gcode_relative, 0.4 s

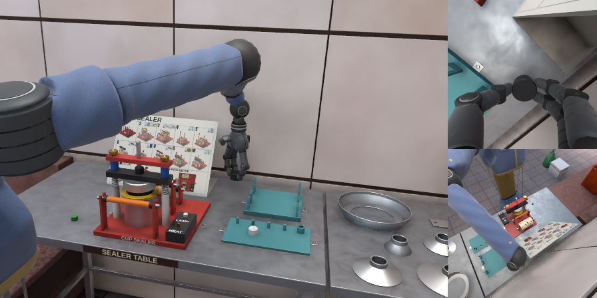R 977 -451 70, 0 -1 -100, 77 64 0, 37, tips 0 -29 175, 15 31 178, -15 30 177. Base. Camera -452 -700 659, 93 20 -32, 22 -97 4

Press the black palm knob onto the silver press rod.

G91 G1 X-0.2 Y0.5 Z91.3 A0.0 B0.0 C0.0 S22.5
